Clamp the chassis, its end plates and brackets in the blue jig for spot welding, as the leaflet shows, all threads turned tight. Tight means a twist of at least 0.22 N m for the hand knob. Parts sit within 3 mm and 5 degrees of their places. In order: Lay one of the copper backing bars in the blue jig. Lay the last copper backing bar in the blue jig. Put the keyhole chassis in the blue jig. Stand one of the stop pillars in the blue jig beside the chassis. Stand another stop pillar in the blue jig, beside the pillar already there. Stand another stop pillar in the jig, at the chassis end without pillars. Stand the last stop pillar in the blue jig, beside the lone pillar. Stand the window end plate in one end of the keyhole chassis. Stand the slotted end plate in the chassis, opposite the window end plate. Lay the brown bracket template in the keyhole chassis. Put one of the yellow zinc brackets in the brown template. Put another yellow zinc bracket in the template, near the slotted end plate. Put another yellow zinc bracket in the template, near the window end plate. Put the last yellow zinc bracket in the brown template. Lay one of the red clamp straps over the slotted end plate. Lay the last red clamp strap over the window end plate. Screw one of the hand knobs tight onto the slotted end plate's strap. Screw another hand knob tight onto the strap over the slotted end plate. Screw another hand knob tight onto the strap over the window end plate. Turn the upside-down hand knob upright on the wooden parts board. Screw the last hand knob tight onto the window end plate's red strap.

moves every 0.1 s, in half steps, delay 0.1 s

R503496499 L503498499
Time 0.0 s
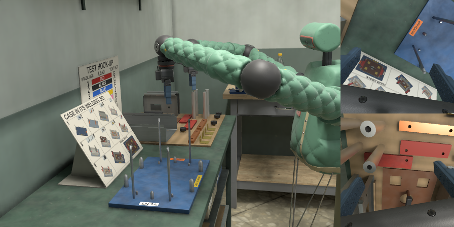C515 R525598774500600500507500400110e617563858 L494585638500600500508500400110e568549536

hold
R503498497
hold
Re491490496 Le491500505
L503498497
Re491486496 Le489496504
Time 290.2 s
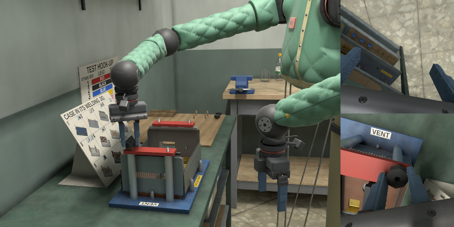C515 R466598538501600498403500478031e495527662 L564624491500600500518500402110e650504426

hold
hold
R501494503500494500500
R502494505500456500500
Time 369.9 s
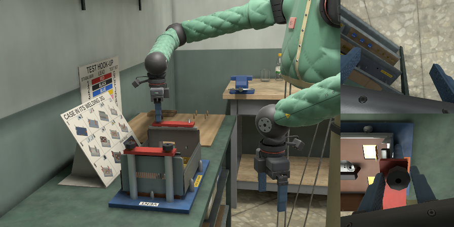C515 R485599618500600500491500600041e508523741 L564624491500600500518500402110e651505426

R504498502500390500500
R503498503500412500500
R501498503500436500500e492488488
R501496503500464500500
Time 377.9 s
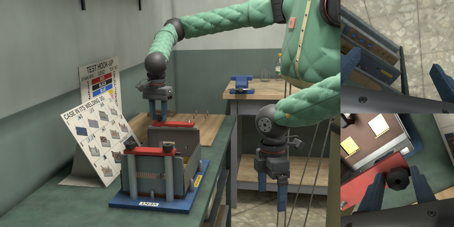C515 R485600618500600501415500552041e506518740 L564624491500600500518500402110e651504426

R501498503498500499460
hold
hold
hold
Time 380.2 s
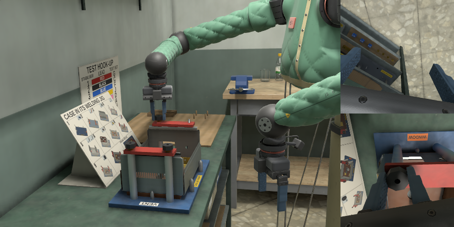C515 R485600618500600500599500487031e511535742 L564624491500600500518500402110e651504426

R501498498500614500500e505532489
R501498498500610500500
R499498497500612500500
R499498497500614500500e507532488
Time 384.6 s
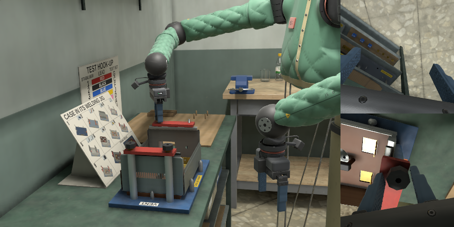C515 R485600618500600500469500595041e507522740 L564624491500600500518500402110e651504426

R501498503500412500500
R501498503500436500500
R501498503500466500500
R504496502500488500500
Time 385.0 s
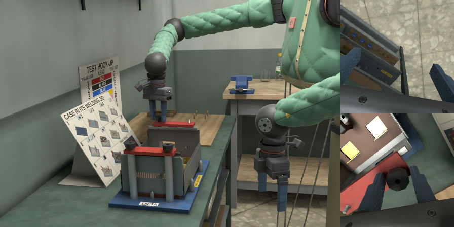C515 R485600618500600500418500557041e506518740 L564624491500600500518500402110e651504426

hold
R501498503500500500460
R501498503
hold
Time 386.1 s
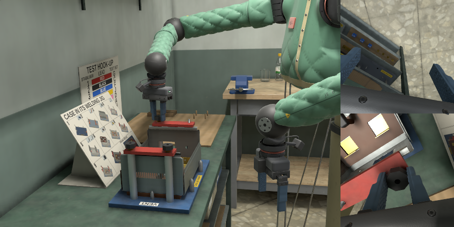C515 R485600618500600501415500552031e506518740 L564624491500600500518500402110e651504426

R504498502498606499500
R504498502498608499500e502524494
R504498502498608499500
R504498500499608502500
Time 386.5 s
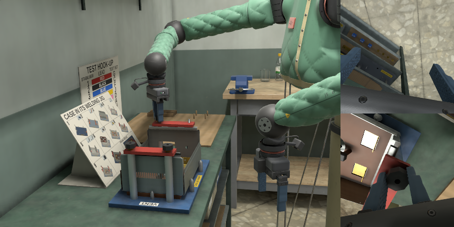C515 R485600618500600501467500594031e507521740 L564624491500600500518500402110e651505426

R504498500499610502500
R504498500499610502500e502522494
R504498500499608502500
R503498499499608502500
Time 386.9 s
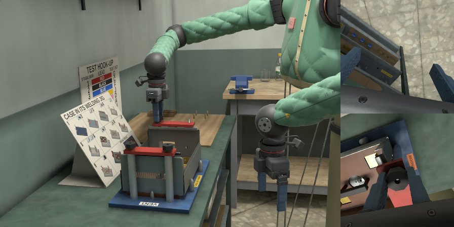C515 R485600618500600500543500590031e508526741 L564624491500600500518500402110e651505426

R503498497499610502500
R503498497499610502500e505530493
R503498497499608502500
R502498496499606502500
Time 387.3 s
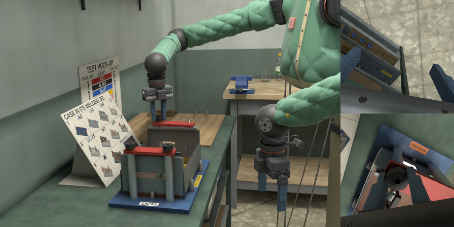C515 R485600618500600500594500534031e510531742 L564624491500600500518500402110e651504426

R502498496499610502500e504528491
R502498496499610502500
R501498498499608502500
R499498497499606502500e507532490
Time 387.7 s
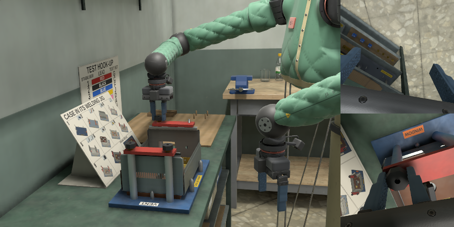C515 R485600618500600500594500467031e512537742 L564624491500600500518500402110e651504426

R499498497499608502500
R499498497499610502500e506528487
R499498497501608503500
R498498499501604503500
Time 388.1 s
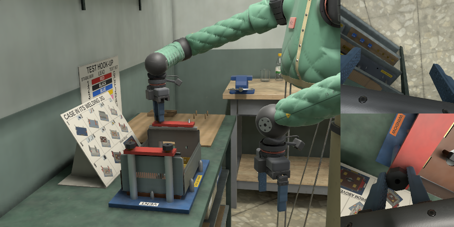C515 R485600618500600500536500407031e514543741 L564624491500600500518500402110e651504426

R498498499499590502500
R498498499500568500500e503520488
R498498499500542500500
R498498499499526502500
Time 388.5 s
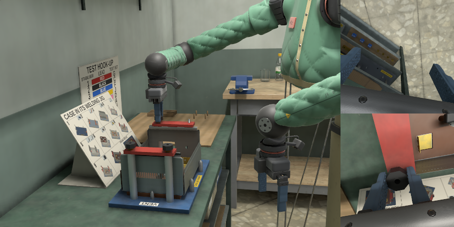C515 R485600618500600500480500402031e516548741 L564624491500600500518500402110e650504426

hold
hold
hold
R501498503500500500500
hold
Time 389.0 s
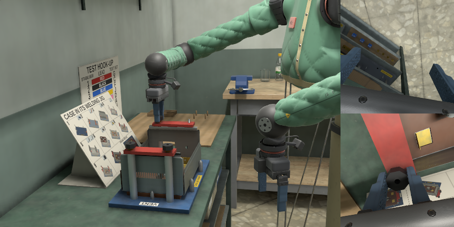C515 R485600618500600500466500406031e516548741 L564624491500600500518500402110e650504426

hold
hold
R501498503500500500513
hold
hold
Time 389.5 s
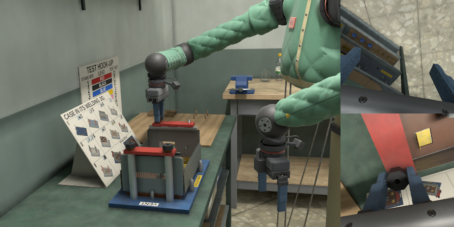C515 R485600618500600500466500406031e516548741 L564624491500600500518500402110e650504426

hold
hold
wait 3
R504498506500502500500
R504498506499504502500
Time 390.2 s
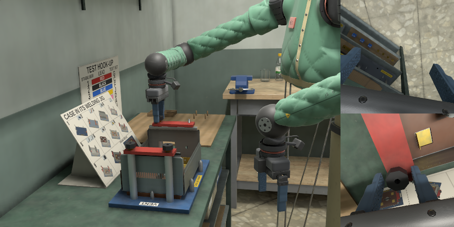C515 R485600618500600500466500406044e516548741 L564624491500600500518500402110e650504426

hold
hold
R501476503
R499456506
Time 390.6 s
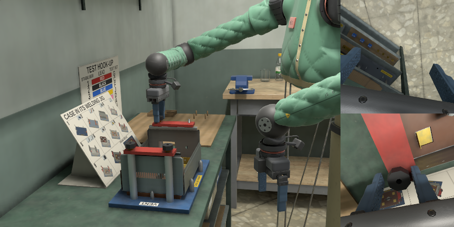C515 R485600619500600500464500407044e517549741 L564624491500600500518500402110e650504426

R496444524502504505500
R496446550504510511500
R494464585508518517500
R493494611510522522503e534474573
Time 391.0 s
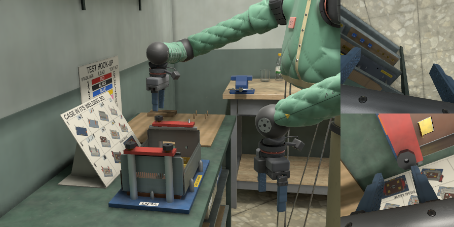C515 R484589625495600502460500408044e517544746 L564624491500600500518500402110e650504426

R492522625513524525500e546482581
R491538627514524523500e551490574
R491550620515524522500e550496565
R492554619515522522500e550496561
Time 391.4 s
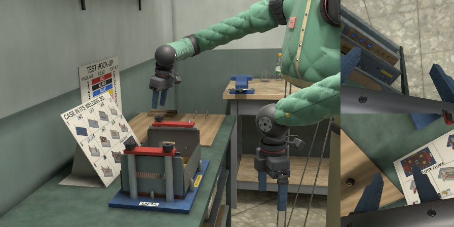C515 R483595650480597514445500417047e527540763 L564624492500600500518500402110e651504426

R492554619516522522500e550498556
R494554619517522521500e548498551
R493552621517524521500e545498546
R494554624517524521500e545500541
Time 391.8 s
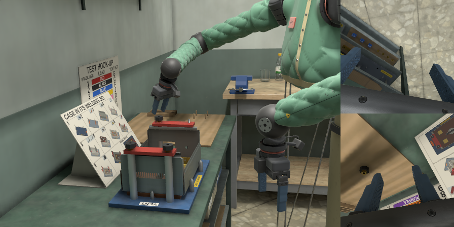C515 R482607675469590530432501427047e539538775 L564624491500600500518500402110e651504426

R494550619520524520500e537500531
R496552620521522518503e536502529
R496552620521522518500e532504522
R497554618521522516500e527506518
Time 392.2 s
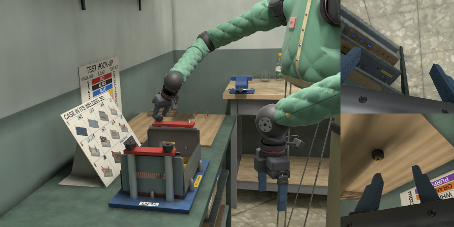C515 R481618700464580547420500440047e549537784 L564624491500600500518500402110e650504426

R497552597519520512500e517512507
R500554574514514508500e509518500
R501550542508508506500e500520491
R502540516
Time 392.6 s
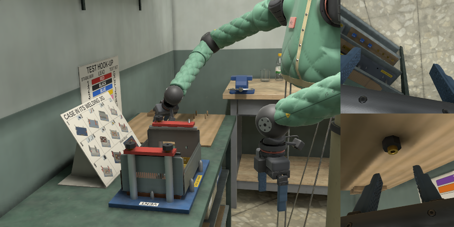C515 R481630719465571561413501450050e554539787 L564624491500600500518500402110e650504426

R502522501
hold
hold
hold
hold
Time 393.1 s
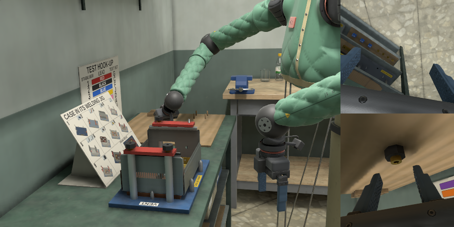C515 R481634719465570562413500451050e554541786 L564624491500600500518500402110e650504426

hold
R500498500
hold
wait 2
R502516501
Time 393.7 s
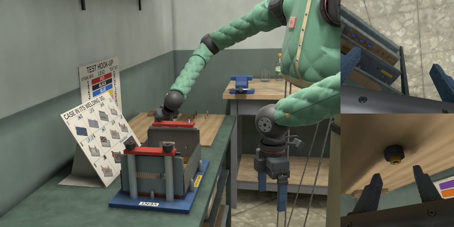C515 R481634719465571562413500451050e554541786 L564624491500600500518500402110e650504426

R500532500500498500500
R500538500
R500532500
R502520501
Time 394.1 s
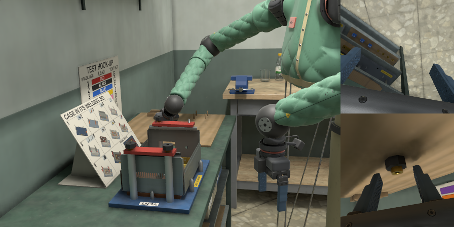C515 R480640719465570562413501450050e554544785 L564624491500600500518500402110e650504426

hold
hold
R502498501498500499460
R502498501498500499460
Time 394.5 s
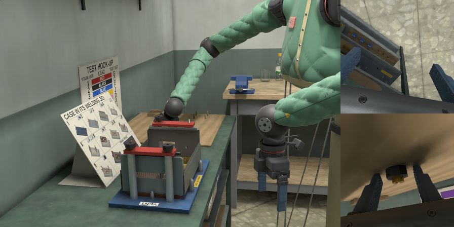C515 R480642719465570562413501450050e553545784 L564624491500600500518500402110e650504426

R502498501500500500460
R502498501500500500460
R502498501500500500469
hold
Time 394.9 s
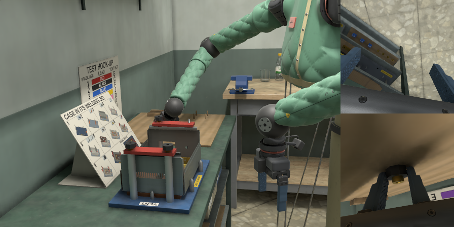C515 R480642719465571561413501450031e553545784 L564624491500600500518500402110e650504426

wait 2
R501482503496500498500
R503466503491500496500
R502466505479500489500e512462527
R502478505468500479500e516458529
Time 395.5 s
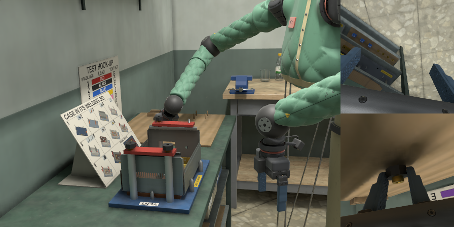C515 R480639719466573559413500450030e555543786 L564624491500600500518500402110e650504426

R500484509459500474500e523458532
R501492507454500471500e528462532
R502496505453500473500e525464528
R502496505451500472500
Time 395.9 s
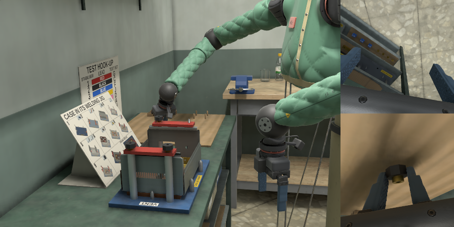C515 R481636720479590537414501450030e560534793 L564624491500600500518500402110e650504426

R502496505452500470500
R505496504454502471500
R503496503453502473500
R503496503453500473500
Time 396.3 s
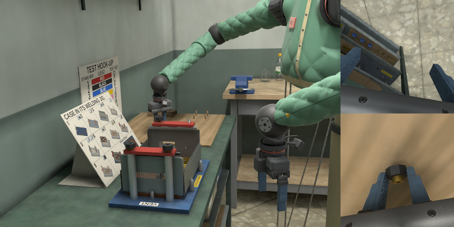C515 R481636721498600504414501450030e566528798 L564624492500600500518500402110e650504426

R502494505452500470500
R503494503454502471500
R503494503454502471500
R503496503453500473500
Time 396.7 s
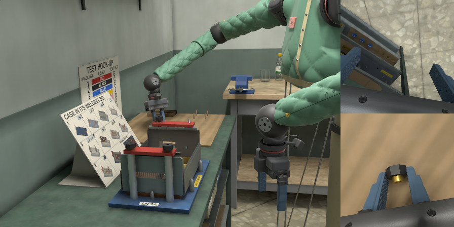C515 R481635722517594471413501450030e568527799 L564624492500600500518500402110e650504426

R502498505456500476500
R502504505461500479500
R503516503474500484500
R502522501486500492500
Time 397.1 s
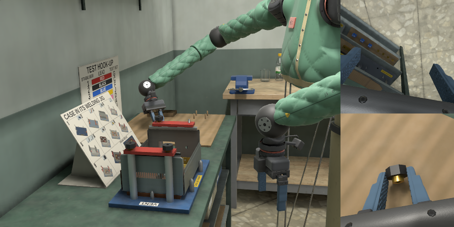C515 R482636723532576443413500450030e567533797 L564624492500600500518500402110e650504426

R504516500495500496500
R503504499
hold
hold
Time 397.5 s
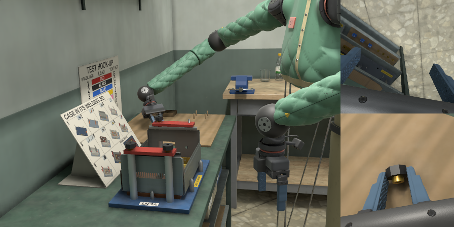C515 R482639723535571438413500450030e566537795 L564624492500600500518500402110e650504426

hold
hold
R503498499
R503496497
hold
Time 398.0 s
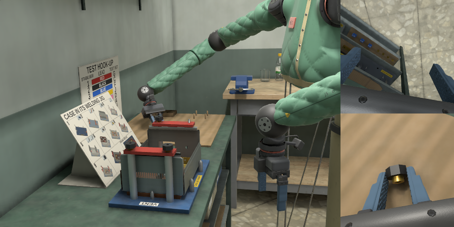C515 R482639723535571439413500450030e566537795 L564624492500600500518500402110e650504426

hold
hold
R502500501
R502502501
R500504500
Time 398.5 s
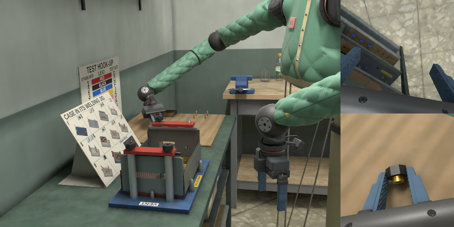C515 R482639723535571439413500450030e566537795 L564624492500600500518500402110e650504426

R500506500
R503506499e487506490
R503506499
hold
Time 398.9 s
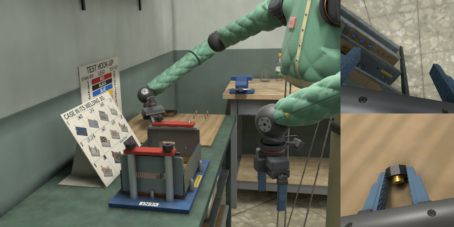C515 R482641723535571439413500450030e565537794 L564624492500600500518500402110e650504426

R503496499
hold
hold
hold
hold
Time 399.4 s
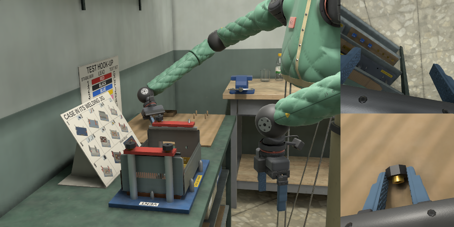C515 R481641723535571439413500450030e565537794 L564624492500600500518500402110e650504426

hold
R504498502500500500519
hold
hold
R503496499
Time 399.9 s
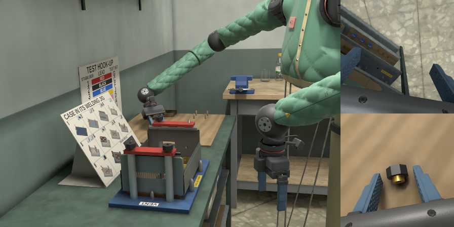C515 R482641723535571439413500450049e565537794 L564624492500600500518500402110e650504426

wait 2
R496484509
R489470519
R484456528
R486450527
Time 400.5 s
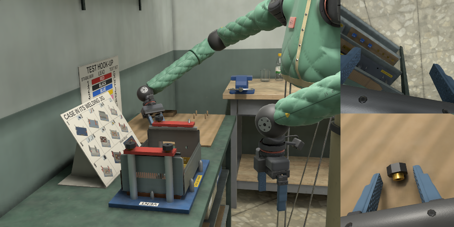C515 R481639724535571439413500450049e565536795 L564624492500600500518500402110e650504426

R491450516
R498456506
R502474501
hold
